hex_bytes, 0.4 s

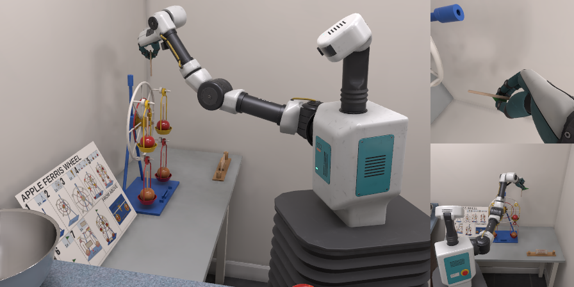R -235 219 1597, 5 70 71, -100 0 6, 0, tips 15 41 124, 23 54 125, 6 54 125, -11 43 56, -22 42 51. Base. Camera 738, 1 34 94, 100 -4 0

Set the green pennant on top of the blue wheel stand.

7FC7FD800800800800FFF8008008008008008008008008008008008008008008008ED81C9B8
